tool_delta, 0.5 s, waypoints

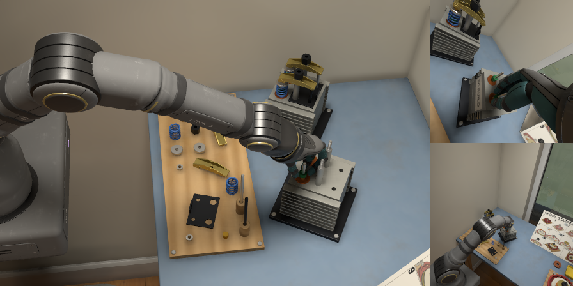R 158 959 738, 0 100 0, 89 0 46, 12, tips 13 27 105, 20 49 105, 5 53 105. Base. Camera 1071, 0 77 64, 100 0 0

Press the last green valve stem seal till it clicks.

R497500490507500500501t500500500i500503500m501498500
